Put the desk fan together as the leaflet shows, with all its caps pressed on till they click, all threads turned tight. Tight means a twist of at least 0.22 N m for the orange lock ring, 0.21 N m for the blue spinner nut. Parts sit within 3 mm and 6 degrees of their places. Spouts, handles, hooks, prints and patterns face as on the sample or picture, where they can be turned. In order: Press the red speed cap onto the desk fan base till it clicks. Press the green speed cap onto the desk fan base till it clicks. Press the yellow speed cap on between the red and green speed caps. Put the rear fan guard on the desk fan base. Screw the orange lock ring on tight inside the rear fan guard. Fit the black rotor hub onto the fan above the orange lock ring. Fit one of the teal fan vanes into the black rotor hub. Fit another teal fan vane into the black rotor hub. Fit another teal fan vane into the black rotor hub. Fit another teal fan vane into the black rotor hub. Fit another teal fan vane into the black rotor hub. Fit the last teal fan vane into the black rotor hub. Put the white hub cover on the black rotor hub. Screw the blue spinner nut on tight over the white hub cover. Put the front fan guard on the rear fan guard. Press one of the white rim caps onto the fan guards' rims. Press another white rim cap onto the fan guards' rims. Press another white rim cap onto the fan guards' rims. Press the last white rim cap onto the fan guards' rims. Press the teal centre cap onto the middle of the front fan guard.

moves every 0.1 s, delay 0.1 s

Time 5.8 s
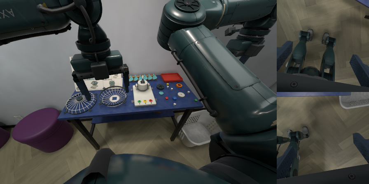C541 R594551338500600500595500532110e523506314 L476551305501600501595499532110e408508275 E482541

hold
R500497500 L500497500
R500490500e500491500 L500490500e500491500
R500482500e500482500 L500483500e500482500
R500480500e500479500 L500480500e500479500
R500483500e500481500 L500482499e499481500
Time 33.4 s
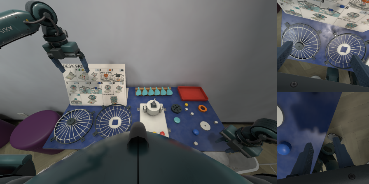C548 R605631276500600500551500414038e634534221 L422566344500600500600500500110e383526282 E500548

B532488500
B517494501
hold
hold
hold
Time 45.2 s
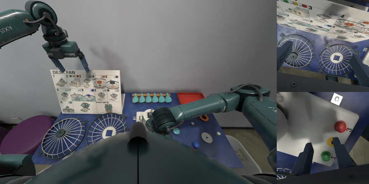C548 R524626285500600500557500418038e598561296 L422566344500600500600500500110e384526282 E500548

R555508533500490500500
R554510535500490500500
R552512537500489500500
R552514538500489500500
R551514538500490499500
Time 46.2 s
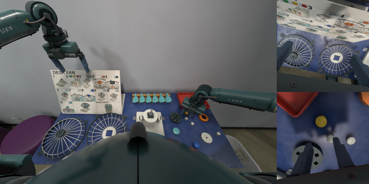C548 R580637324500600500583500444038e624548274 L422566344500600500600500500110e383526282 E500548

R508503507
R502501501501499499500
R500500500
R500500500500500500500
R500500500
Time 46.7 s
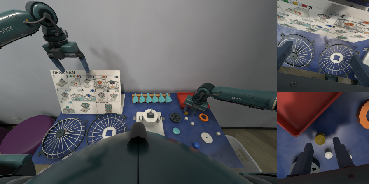C548 R585639328500600500585500448038e624548274 L422566344500600500600500500110e383526282 E500548

hold
R500500500500499500500
R499501501500493500500
R498502502500487500500
R498507502500488500500
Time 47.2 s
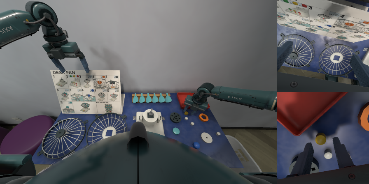C548 R585639329500600500589500454038e623548274 L422566344500600500600500500110e383526282 E500548

R499513502500492500500
R500515502
R500514501
R500509500
hold
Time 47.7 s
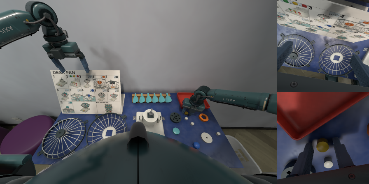C548 R584646329500600500593500463038e621551277 L422566344500600500600500500110e383526282 E500548

hold
R500499500500500500462
hold
R500500500
hold
hold
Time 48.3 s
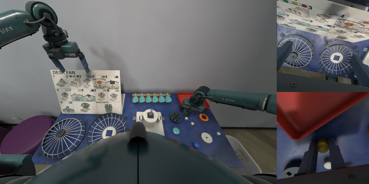C548 R584646330500600500593500463021e621552277 L422566344500600500600500500110e383526282 E500548

hold
R500498500
R499487499
R496474497500501500500
R484467488500503500500
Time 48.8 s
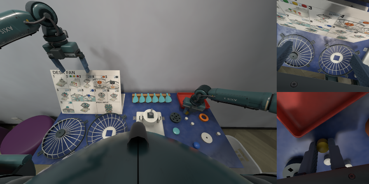C548 R584641329500600500593500463021e622551276 L422566344500600500600500500110e383526282 E500548

R471465477499506500500
R461470469499509500500
R455477464499510500500
R452482462500510500500e493498511
R451486461500511500500e489501517
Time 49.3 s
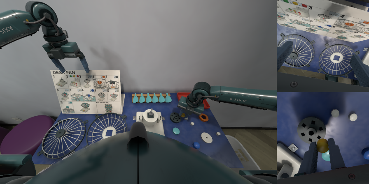C548 R565626314500600500587500450021e624546274 L422566344500600500600500500110e383526282 E500548

R451490461499511500500e484505523
R451493461499511500500
R451496460499512500500
R451499461500512500500
R451504461500511500500
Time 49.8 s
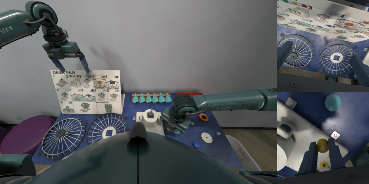C548 R538621292501600500574499433021e613550287 L422566344500600500600500500110e383526282 E500548

R453509462500511500500
R463518470500509501500
R475526479500507501500
R488526489
R496520497
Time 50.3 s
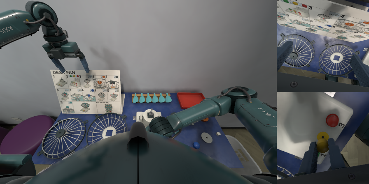C548 R517630276500600500562500422021e590566299 L422566344500600500600500500110e383526282 E500548

R499511500
hold
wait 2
R501501501
R501502501
R501503501
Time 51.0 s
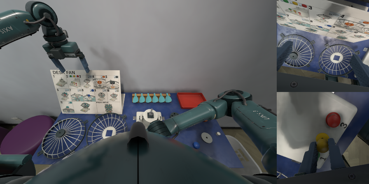C548 R517634276500600500562500422021e588569298 L422566344500600500600500500110e383526282 E500548

R501504500
R500505500
R500506500
R500506500
R500506500
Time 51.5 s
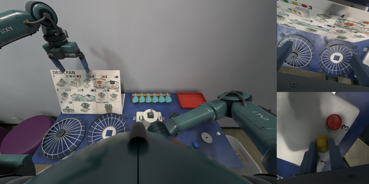C548 R517637276500600500562500422021e589570297 L422566344500600500600500500110e383526282 E500548

R501506500
R501505500
hold
R500500500
hold
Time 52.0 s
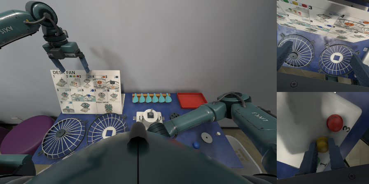C548 R517639276500600500562500422021e589571297 L422566344500600500600500500110e383526282 E500548

hold
hold
hold
hold
R501500500500500500510
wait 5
R500498500
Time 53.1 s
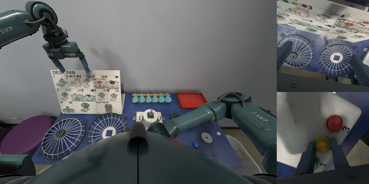C548 R517639276500600500562500422031e589571297 L422566344500600500600500500110e383526282 E500548

R499495501
R500492501
R500491500
R500493500
hold
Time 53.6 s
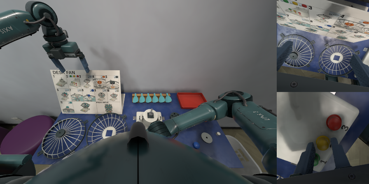C548 R518636276500600500562500422031e589570297 L422566344500600500600500500110e383526282 E500548

R500499500
hold
hold
R500500500500500500469
hold
hold
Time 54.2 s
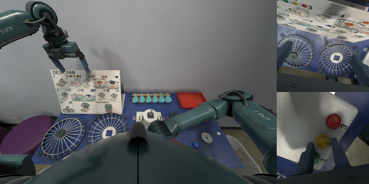C548 R517635276500600500562500422028e589570298 L422566344500600500600500500110e383526282 E500548

hold
hold
R500501500
R500503500
R500506500
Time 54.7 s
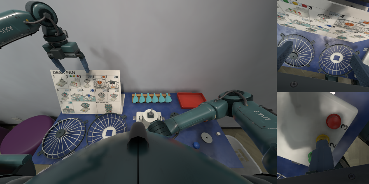C548 R517635276500600500562500422000e589570298 L422566344500600500600500500110e383526282 E500548

R500507500
R500510500
R500513500
R500514500
R500515500
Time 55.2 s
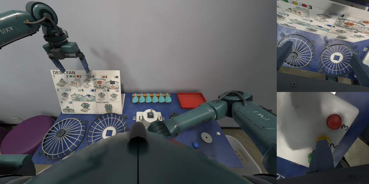C548 R517636276500600500562501422000e589570298 L422566344500600500600500500110e383526282 E500548

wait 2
R500494501499501500536
R498487502499503500500
R491479507500512500500
R484474513500524500500
R476480521500537500500
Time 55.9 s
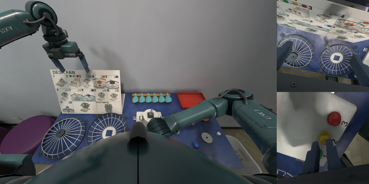C548 R516630278500600500555500417018e588568299 L422566344500600500600500500110e383526282 E500548

R469490527500547500500
R466498530500551499500
R465503530501552499500
R465506530501553500500
R466508530501552500500
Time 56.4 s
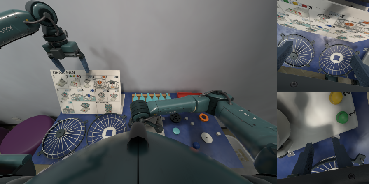C548 R499625292501600499472499404036e574574301 L422566344500600500600500500110e383526282 E500548

R469508528501548500500
R472507524501542500500
R480506518501531501500
R487504512501520501500
R494502506501510500500
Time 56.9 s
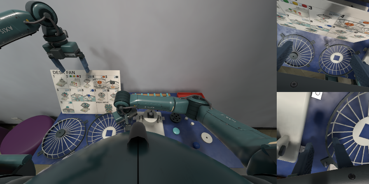C548 R484629305500600499410500456036e559580299 L423566344500600500600500500110e384526282 E500548

hold
hold
hold
R500504500500499500488
R499509499
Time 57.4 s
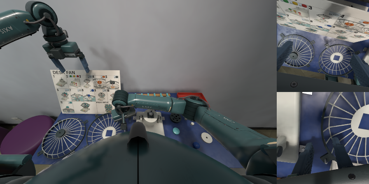C548 R482630307500600500407500464036e557580299 L422566344500600500600500500110e383526282 E500548

R499513499
R500514500
R500512500
R500509500
R500505499
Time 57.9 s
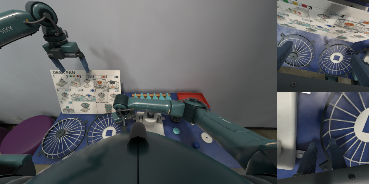C548 R482636307500600500407500463024e557582297 L422566344500600500600500500110e383526282 E500548

hold
R500500500
hold
R500500501500500500476
hold
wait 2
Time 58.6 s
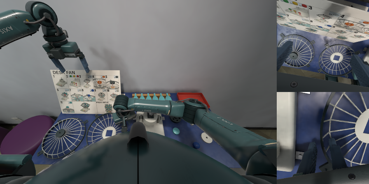C548 R482637307500600500407500463024e557583297 L422566344500600500600500500110e383526282 E500548

hold
hold
hold
hold
R500498500
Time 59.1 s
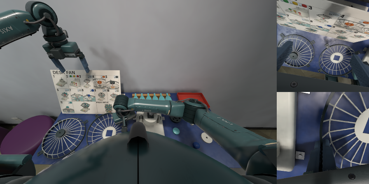C548 R482637307500600500407500463002e557583297 L422566344500600500600500500110e383526282 E500548

R501486500
R503471501
R513457505
R525448509e523474515
R535448513e535458519
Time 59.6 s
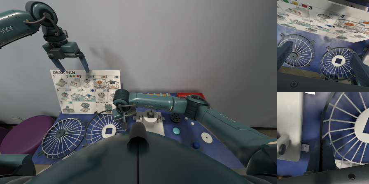C548 R485625308500600500407500463002e559579300 L423566344500600500600500500110e384526282 E500548

R541451515e541454516
R545455516499501500500e545454509
R548459516e547462500
R552463516500501500500e549462493
R555467515e549468486
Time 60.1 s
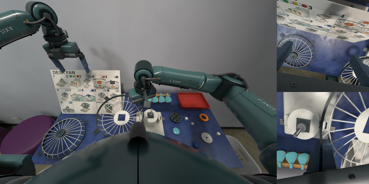C548 R507599316500600500407500464002e581556306 L422566344500600500600500500110e383526282 E500548

R557472514
R557478512
R550488509
R540500506
R524515503
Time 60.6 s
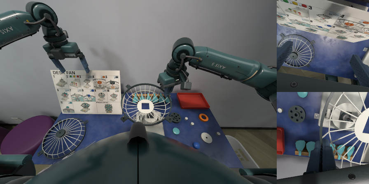C548 R537586323499600500407500464002e606545295 L422567344500600500600500500110e383526282 E500548

R511526501
R503531500
R500529500
R499525500
R499520500
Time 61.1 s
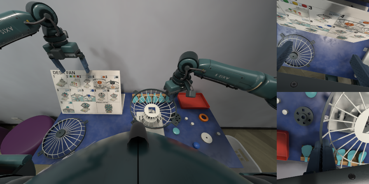C548 R544599323500600500407500464002e611551289 L422567344500600500600500500110e383526282 E500548

R500511500
hold
R500500500
hold
R500500500499500501500
R499501501
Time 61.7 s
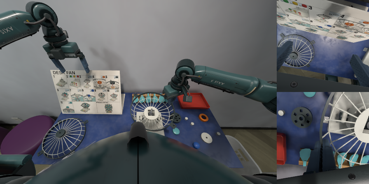C548 R544604324500600500407500464002e611553289 L422567344500600500600500500110e383526282 E500548

R499502501499499502500
R499503500
R500504500500500501500
R500505500
R500506500
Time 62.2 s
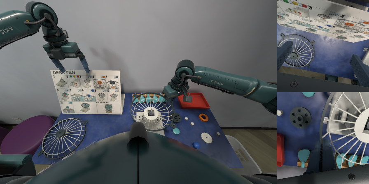C548 R544606324498600499407498463002e611554288 L422567344500600500600500500110e383526282 E500548

R500506500
R500505500
R500505500
R499505500
R499505500
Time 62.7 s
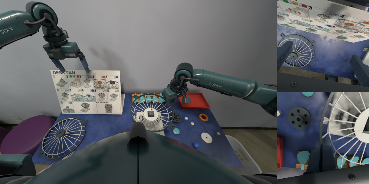C548 R544609324498600499407498464002e611555288 L422567344500600500600500500110e383526282 E500548

R500505500
R500505500
R500503500
hold
R500500500
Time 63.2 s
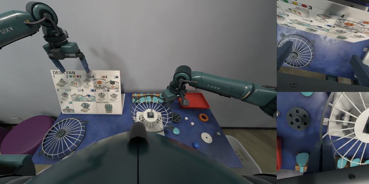C548 R544612324498600499407498463002e611556288 L422567344500600500600500500110e383526282 E500548

hold
R500500500500500500540
R500500500500500500540
R500500500500500500540
R500500500500500500540
R500500500500500500540
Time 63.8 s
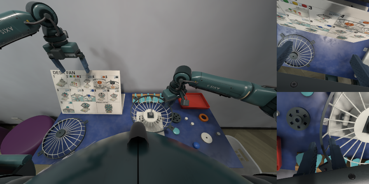C548 R544612324498600499407498463028e611556288 L422567344500600500600500500110e383526282 E500548

R500500500500500500540
hold
hold
hold
hold
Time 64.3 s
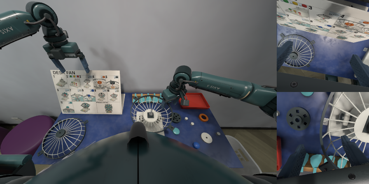C548 R544612324498600499407498463072e611556288 L422567344500600500600500500110e383526282 E500548

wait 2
R500498500
R500488500
R501477500
R508473499500494500500
R518476499500485500500
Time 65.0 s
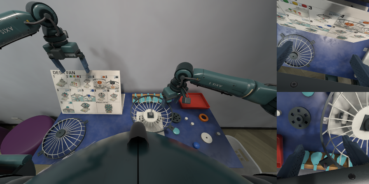C548 R544607324498600500407498463072e611554288 L422567344500600500600500500110e383526282 E500548

R535491499500473500500
R549508498500462500500
R555520497500457500500
R557526497500455500500
R556531497501454500500
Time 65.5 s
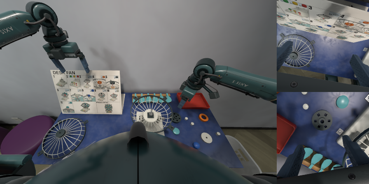C548 R565605323499600499440499420072e623550275 L422567344500600500600500500110e383526282 E500548

R555533497501455500500
R555534497501456500500
R554534497501457500500
R549531498501461499500
R542527498500465499500
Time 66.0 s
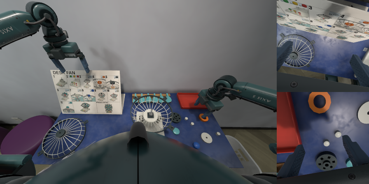C548 R596623321499600500520500402072e631548258 L422567344500600500600500500110e383526282 E500548

R531520499500474500500
R520513500501483500500
R510507499501491500500
R503502499500497500500
R500500500
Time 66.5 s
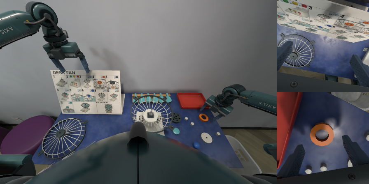C548 R611633321500600500559500419072e632549255 L422567344500600500600500500110e383526282 E500548

hold
hold
hold
R500509501
R500518502500501500500e497504509
R500522502
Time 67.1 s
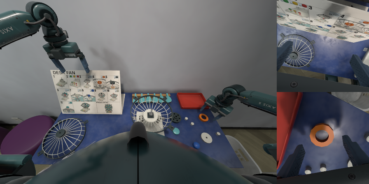C548 R611635321500600500559500419072e632549255 L422567344500600500600500500110e383526282 E500548

R500521503500501500500
R500519500
R500513499
R500506500
hold
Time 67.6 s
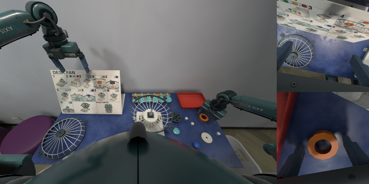C548 R611645322500600500558500419072e630552259 L422566344500600500600500500110e383526282 E500548

hold
R500500500500500500460
R500500500500500500460
R500500500500500500460
R500500500500500500460
R500500500500500500460
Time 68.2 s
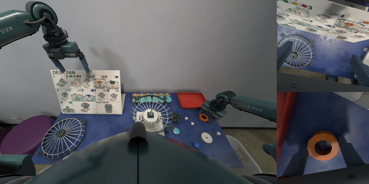C548 R611645322500600500558500419053e630552259 L422566344500600500600500500110e383526282 E500548

R500500500500500500490
R500498500500500500490
R499487500500499500490
R495473500500498500500
R482462499500491500500
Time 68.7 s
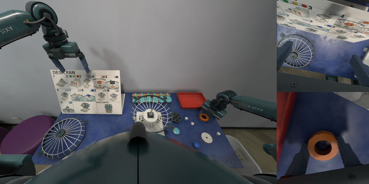C548 R611643322500600500559500419051e630552259 L422566344500600500600500500110e383526282 E500548

R469457497500483500500
R458458496500478500500
R451461496500474500500
R448465496499472500500
R447467496499472500500
